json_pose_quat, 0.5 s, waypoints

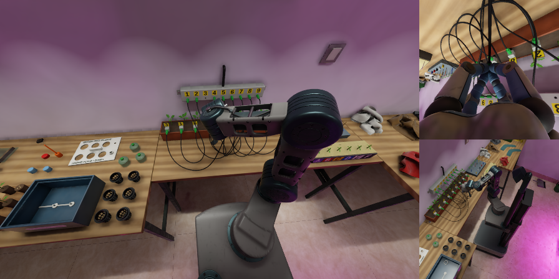R 497 -21 224, 46 -40 -79, 89 18 42, 0, tips 0 -13 160, 14 0 160, 0 6 158, -10 0 158. Base. Head -8 50. Camera 16 152 724, 64 -9 -77, -14 -99 0
{"arm": {"position": [0.497, -0.021, 0.224], "rotation": [0.322, 0.639, 0.699, 0.009], "gripper": 0.000, "thumb": [0.000, -0.013, 0.160], "index": [0.014, 0.000, 0.160], "middle": [0.000, 0.006, 0.158], "ring": [-0.010, 0.000, 0.158]}, "base": [0.000, 0.000, 0.000], "head": [-0.141, 0.872]}

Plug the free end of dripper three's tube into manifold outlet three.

{"arm": {"position": [0.548, 0.043, 0.268], "rotation": [0.310, 0.496, 0.808, 0.074], "thumb": [0.000, 0.020, 0.136], "index": [-0.031, 0.000, 0.122], "middle": [0.000, -0.034, 0.123], "ring": [0.031, 0.000, 0.123]}}
